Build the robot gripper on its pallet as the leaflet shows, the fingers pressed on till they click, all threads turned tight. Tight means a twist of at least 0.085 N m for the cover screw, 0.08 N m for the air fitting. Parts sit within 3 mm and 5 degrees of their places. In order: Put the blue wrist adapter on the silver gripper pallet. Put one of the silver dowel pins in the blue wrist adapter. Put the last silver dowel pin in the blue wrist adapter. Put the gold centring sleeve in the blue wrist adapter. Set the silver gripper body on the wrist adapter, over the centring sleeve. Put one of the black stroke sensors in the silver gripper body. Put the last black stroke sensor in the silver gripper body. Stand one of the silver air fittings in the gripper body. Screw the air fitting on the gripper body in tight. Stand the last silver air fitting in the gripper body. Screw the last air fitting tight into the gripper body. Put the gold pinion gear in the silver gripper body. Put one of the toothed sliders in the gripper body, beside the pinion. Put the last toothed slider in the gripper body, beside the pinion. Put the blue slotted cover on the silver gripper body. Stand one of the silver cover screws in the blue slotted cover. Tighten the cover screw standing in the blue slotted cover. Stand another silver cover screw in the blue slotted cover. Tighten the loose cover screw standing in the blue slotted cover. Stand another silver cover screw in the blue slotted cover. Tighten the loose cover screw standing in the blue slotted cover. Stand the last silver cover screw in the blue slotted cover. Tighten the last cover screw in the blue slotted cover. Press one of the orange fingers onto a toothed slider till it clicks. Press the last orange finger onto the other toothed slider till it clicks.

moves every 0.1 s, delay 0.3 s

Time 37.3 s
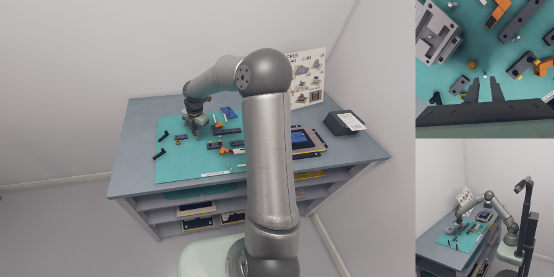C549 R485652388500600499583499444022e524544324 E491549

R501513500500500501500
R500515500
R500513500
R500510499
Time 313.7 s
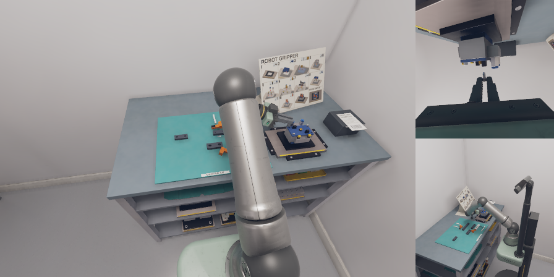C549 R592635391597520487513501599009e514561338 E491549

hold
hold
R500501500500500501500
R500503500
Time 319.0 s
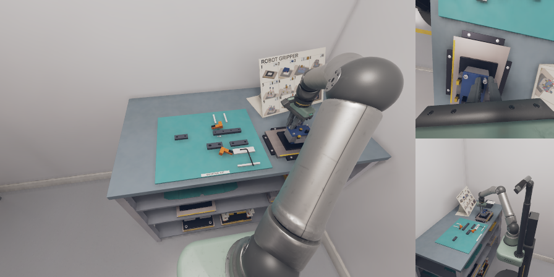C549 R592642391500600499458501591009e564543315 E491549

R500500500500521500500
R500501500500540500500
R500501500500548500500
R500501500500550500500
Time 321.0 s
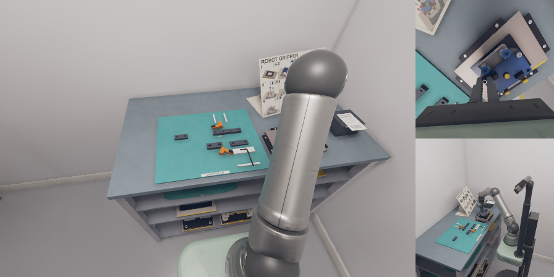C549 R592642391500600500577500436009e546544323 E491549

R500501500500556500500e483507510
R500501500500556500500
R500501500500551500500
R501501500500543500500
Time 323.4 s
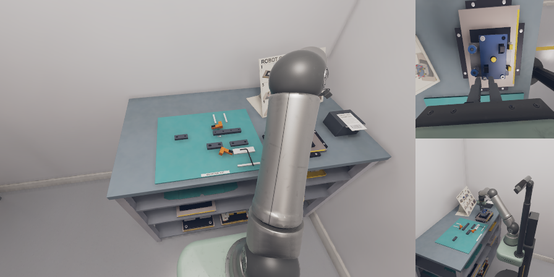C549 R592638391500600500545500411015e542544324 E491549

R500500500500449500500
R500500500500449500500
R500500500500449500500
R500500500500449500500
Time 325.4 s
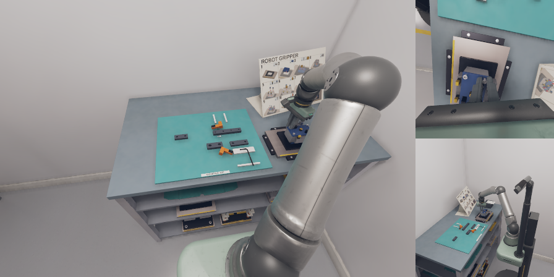C549 R592642391500600500458500591009e563543315 E491549

R500500500500518500500
R500501500500536500500
R500501500500548500500
R500501500500554500500
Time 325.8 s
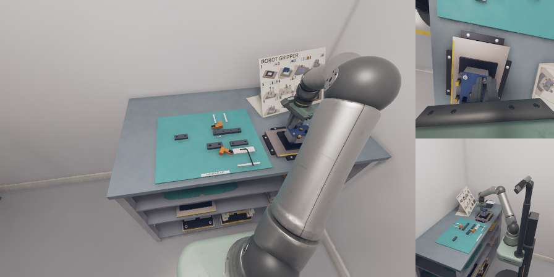C549 R592642391500600500477500597009e562543315 E491549

R500501500500557500500
R500501500500557500500
R500501500500557500500
R500501500500558500500
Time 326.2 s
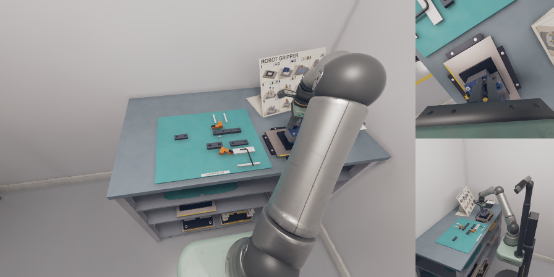C549 R592642391500600500556500583009e557543318 E491549

R500501500500558500500
R500501500500557500500
R500501500500557500500
R500502500500558500500
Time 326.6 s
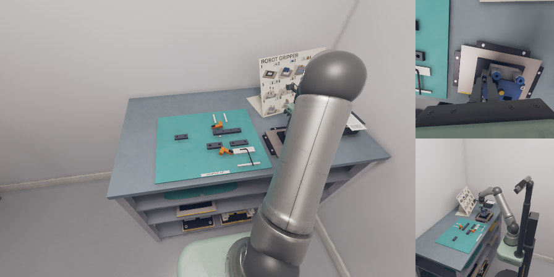C549 R592642391500600500600500510009e551543321 E491549

R500502500499558500500e483505510
R500502500499557500500
R501502500500557500500
R501502500500557500500
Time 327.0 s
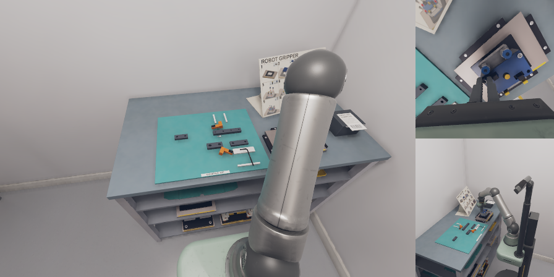C549 R592642391500600500571500429009e545544324 E491549

R501502500499557500500
R501502500499557499500
R501502500500551499500
R501502500500543499500
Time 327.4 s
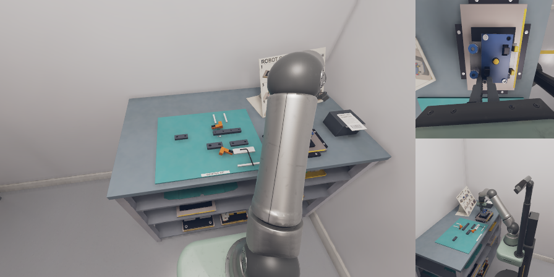C549 R592642391499600500502500400009e539547328 E491549

R501502500500525500500
R501502500500508500500
hold
hold
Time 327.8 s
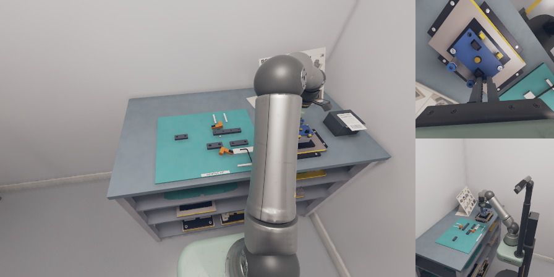C549 R592642391500600500443500418009e534549330 E491549

R501502500500500500510
R501502500500500500506
R500501500
hold
R500498500500496500500
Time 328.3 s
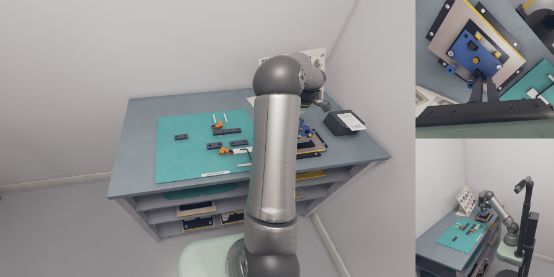C549 R592643391500600500442500418015e534549330 E491549

R500494500500489500500
R500491500500479500500
R500490500500466500500
R500492500500456500500
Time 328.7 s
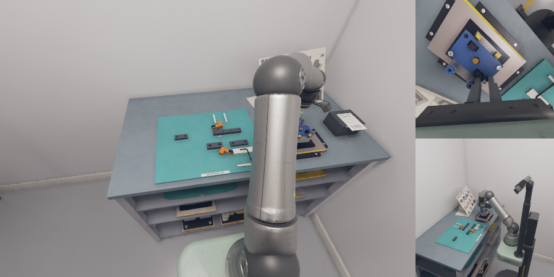C549 R592642391500600500446500416015e535549330 E491549

R500496499500452500500e509494493
R500498500500450500500
R500500500500449500500
R500500500500449500500
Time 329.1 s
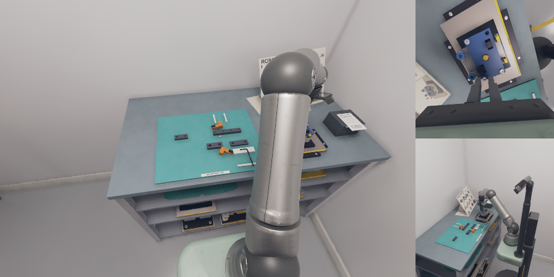C549 R592638391500600500498500400015e538545326 E491549

R500500500500449500500
R500500500500449500500
R500500500500449500500
R500500500500449500500
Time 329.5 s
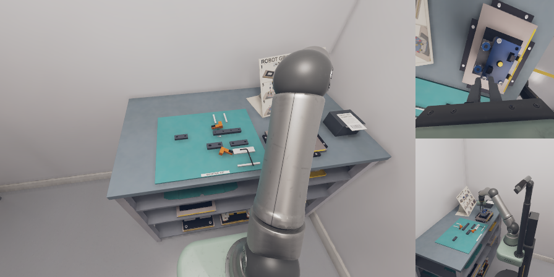C549 R592638391500600500576500435015e544543323 E491549

R500500500500449500500
R500500500500449500500
R500500500500449500500
R500499500500449500500
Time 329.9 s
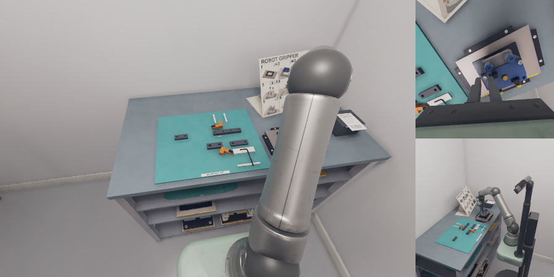C549 R592638391500600500600500498015e550542320 E491549

R500499500500449500500
R500500500500449500500
R500500500500450500500
R500502500500450500500
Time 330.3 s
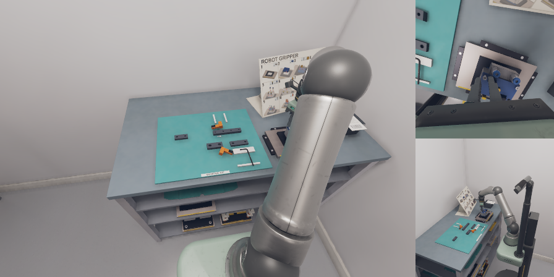C549 R592638391500600500572500569015e555542317 E491549

R500506500500452500500
R500509500500459500500e508503500
R500510500500469500500
R500508500500479500500
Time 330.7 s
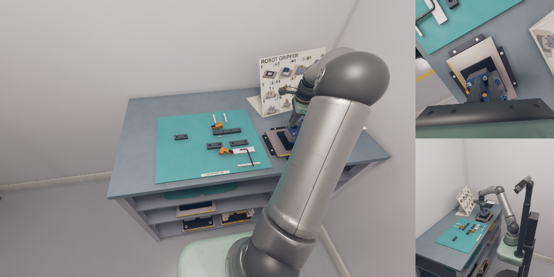C549 R592639391500600500504500600015e560542315 E491549

R501504500500487500500
R500501500500493500485
hold
hold
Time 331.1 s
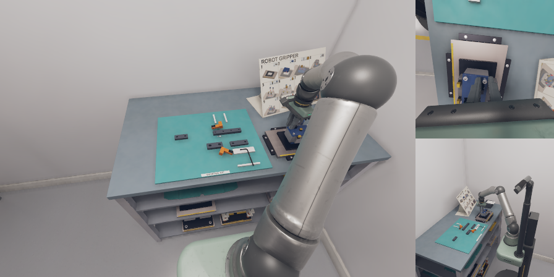C549 R592643391500600500460500592015e562543316 E491549

R500500500500500500500
R500500500500510500500
R500500500500527500500
R500501500500542500500
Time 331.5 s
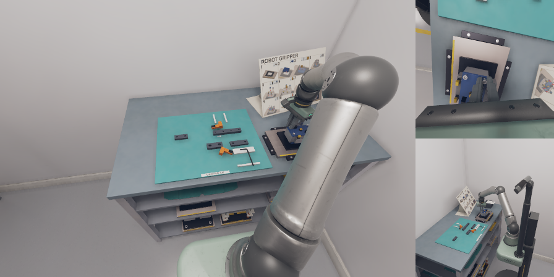C549 R592643391500600500458500591009e563543315 E491549

R500501500500552500500
R500501500500556500500
R500501500500557500500
R500501499500557500500
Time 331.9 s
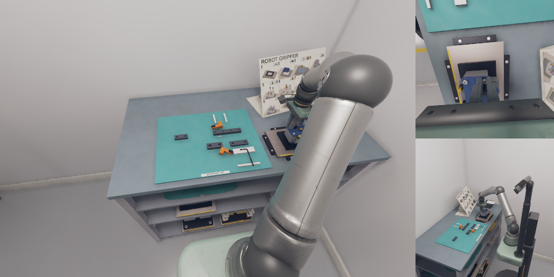C549 R592643391500600500505500600009e559543317 E491549

R500501499500558500500
R500501499499558500500
R500501499499557500500
R500501499500557500500
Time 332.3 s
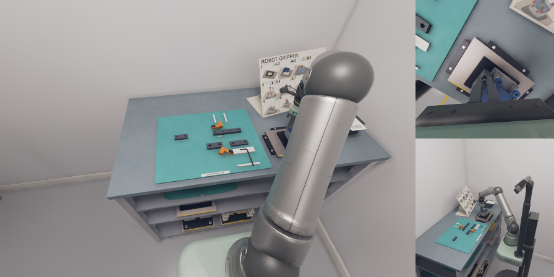C549 R592643391500600500580500560009e553543320 E491549

R500501499500557500500e483504509
R500501499499558500500
R500502500499558500500
R500502500500557500500
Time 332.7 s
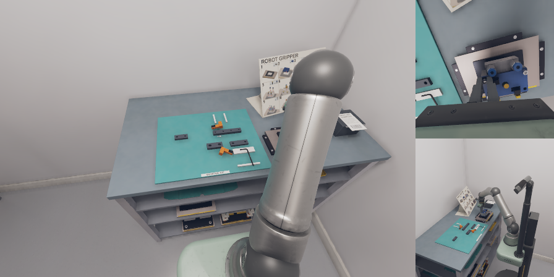C549 R592643391500600501594500467009e546544323 E491549

R500502500500557500500
R500502500500557500500
R500502500500557500500
R500502500500554500500
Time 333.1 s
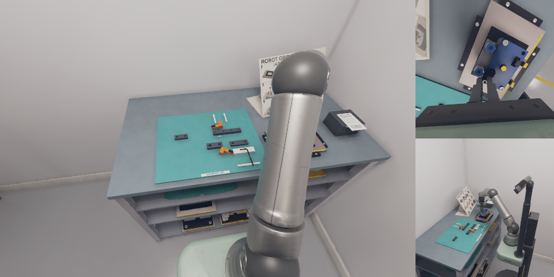C549 R592643391500600500544500410009e540546327 E491549

R500502500500548500500
R500502500500535500500
R500502500500516500500
hold
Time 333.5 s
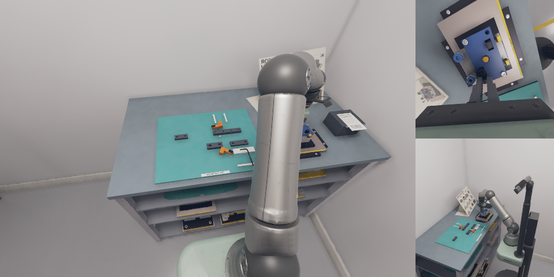C549 R592643391500600500463500407009e534549330 E491549

hold
R500502500500499500510
R500502500500499500506
hold
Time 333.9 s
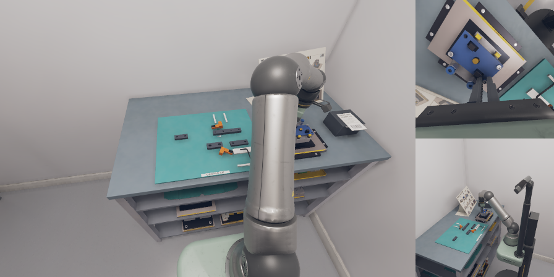C549 R592643391500600500442500418009e533550331 E491549

hold
R500499500500499500500
R500495500500493500500
R500491500500485500500
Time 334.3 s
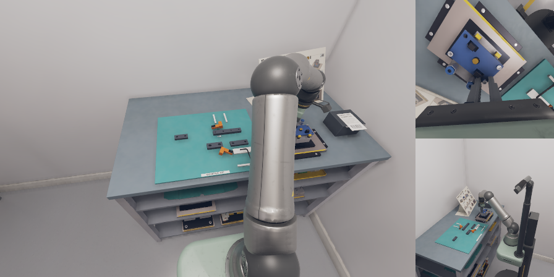C549 R592643391500600500443500418015e533550331 E491549

R500490500500473500500
R500492501500461500500
R501494500500454500500
R500497500500451500500e509495494
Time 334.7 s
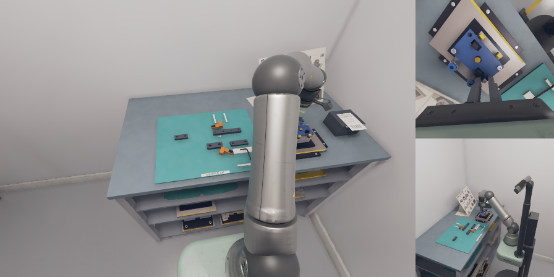C549 R592641391500600500457500410015e535548329 E491549

R500499500500449500500
R500500500499449500500
R500500500500449500500
R500500500500449500500
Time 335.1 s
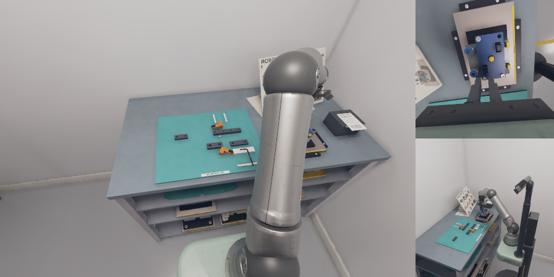C549 R592638391500600500527500404015e539545326 E491549

R500500499500449500500
R500500500500449500500
R500500500500449500500
R500500500500449500500
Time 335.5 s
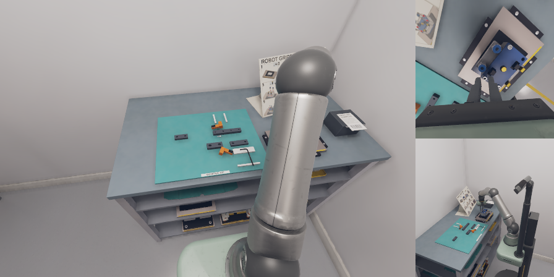C549 R592638391500600500591500460015e545543322 E491549

R500500500500449500500
R500500500500449500500
R500500500500449500500
R500499500500449500500
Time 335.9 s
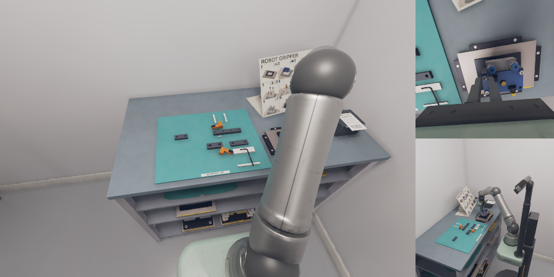C549 R592638391500600500596500527015e551542319 E491549

R500499500500449500500
R500501500500450500500
R500504500500451500500
R500507500500454500500
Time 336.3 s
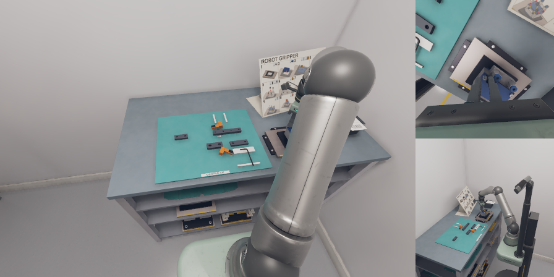C549 R592638391500600500549500587015e556542317 E491549

R500509500500464500500
R500510500500474500500e504503502
R500507500500484500500
R500503500500491500485
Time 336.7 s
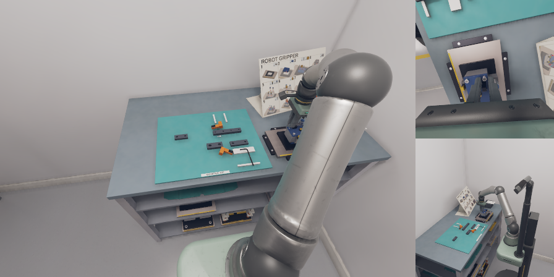C549 R592640391500600500480500598015e561542316 E491549

R501500500500495500500
R500500500
hold
R500500500500504500500
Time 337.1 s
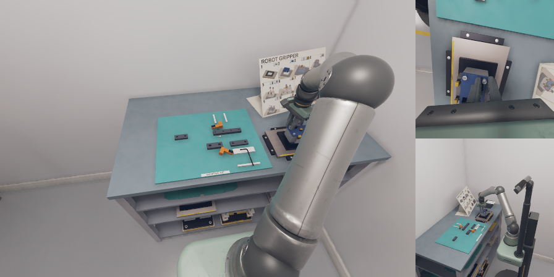C549 R592643391500600500458500591009e562543316 E491549

R500500500500519500500
R500500500500536500500
R500500500500548500500
R500501500500554500500
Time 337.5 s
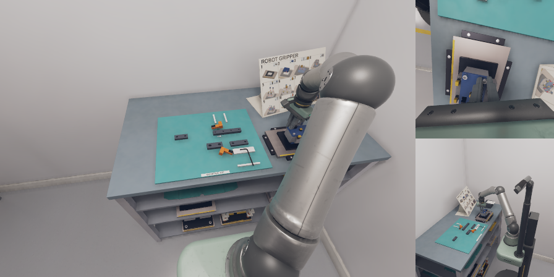C549 R592643391500600500463500593009e561543316 E491549

R500501500500556500500
R500501500500558500500
R500501500500558500500
R500501500500557499500
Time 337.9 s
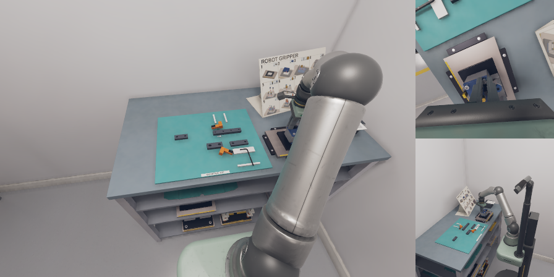C549 R592643391500600500536500593009e556543319 E491549

R500501500500557499500
R500501500500557500500
R500501500500557500500
R500501500500557500500
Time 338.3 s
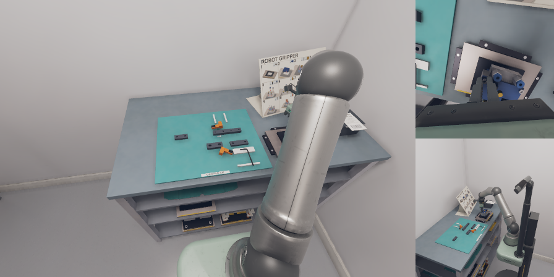C549 R592643391500600500598500520009e550543322 E491549

R500501500500558500500e483506510
R500501500500558500500
R500501500500557500500
R501501500500557500500
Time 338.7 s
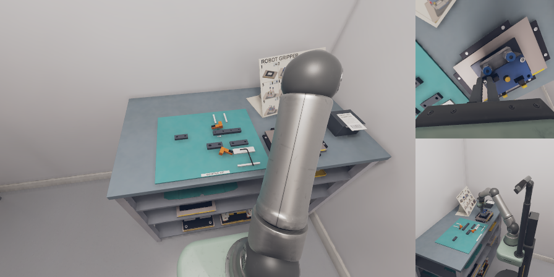C549 R592643391500600500578500437008e543545325 E491549

R501501500500557500500
R501501500500556500500
R500501500500551500500
R500501500500543500500
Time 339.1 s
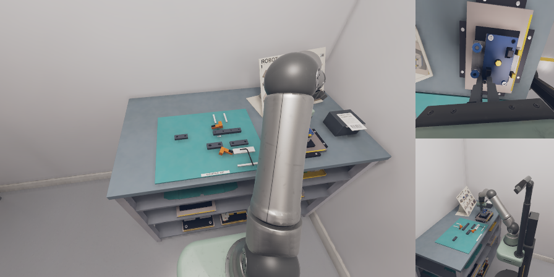C549 R592643391500600500513500401008e537548329 E491549

R501501500500526500500
hold
hold
hold
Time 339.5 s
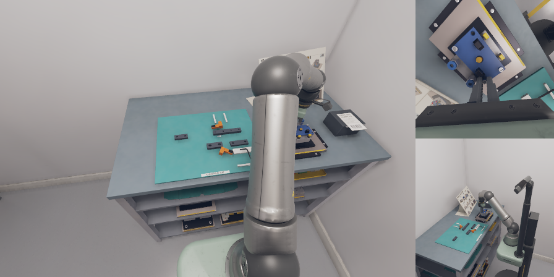C549 R592643391500600500443500418008e533550331 E491549

R501501500500500500510
R501501500500500500506
R501501500500499499500
hold
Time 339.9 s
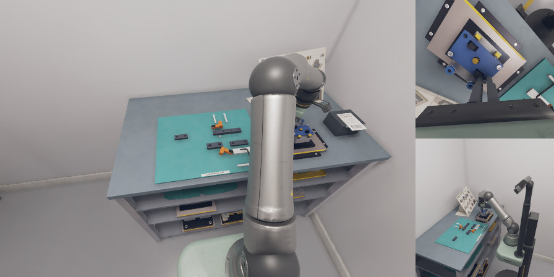C549 R592643391499600500442500418008e533550331 E491549

R499498500500496500500
R500493500500490500500
R500491500500479500500
R500491500500466500500
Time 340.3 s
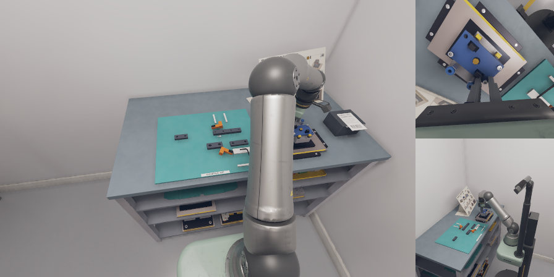C549 R592642391500600500446500416014e532550331 E491549

R500493500500457500500e508493493
R500495500500452500500
R500498500499449500500
R500499500500449500500
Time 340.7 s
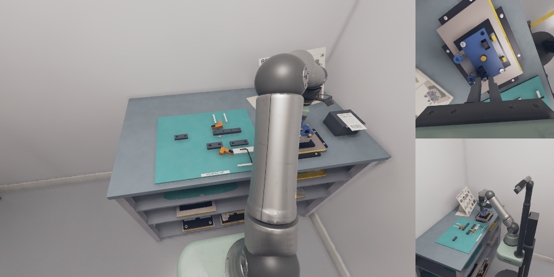C549 R592639391500600500498500400014e535547328 E491549

R500500500500449500500
R500500500500449500500
R500500500500449500500
R500500500500449500500
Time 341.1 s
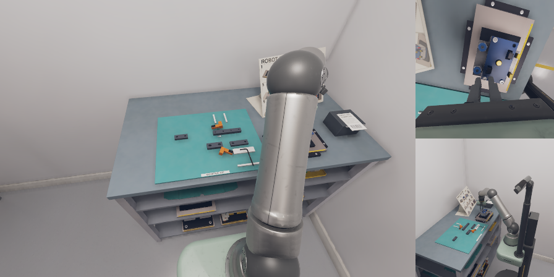C549 R592639391500600500569500428014e541544325 E491549

R500500500500449500500
R500500500500449500500
R500500500500449500500
R500500500499449500500
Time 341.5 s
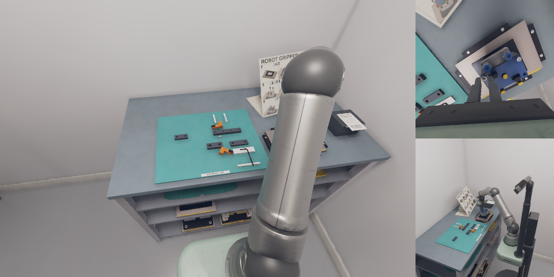C549 R592639391500600500599500488014e547543321 E491549

R500500500500449500500
R500500500500449500500e508498495
R500500499500449500500
R499500500500449500500
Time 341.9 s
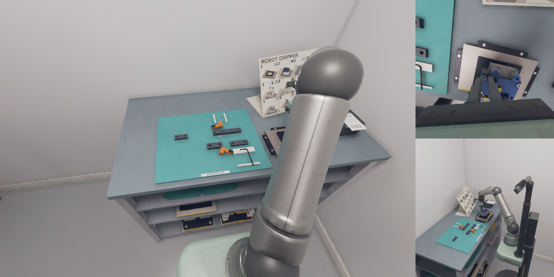C549 R592639391500600500579500561014e552542319 E491549

R500502500500450500500
R500505500500452500500
R500509500500459500500
R500510500500469500500
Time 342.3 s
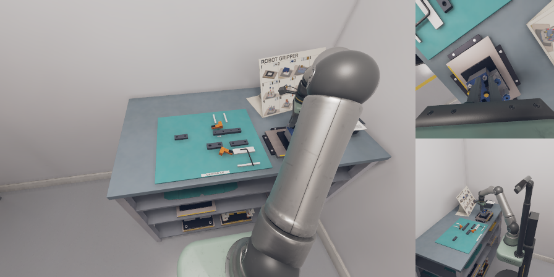C549 R592639391500600500504500600014e557542317 E491549

R500508501500479500500
R500504500500487500500
R500501500500493500485
R500500500
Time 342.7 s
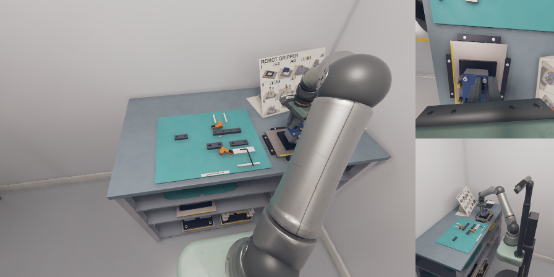C549 R592643391500600500462500592014e561543316 E491549

hold
hold
R500500500500510500500
R500500500500527500500
R500501500500542500500
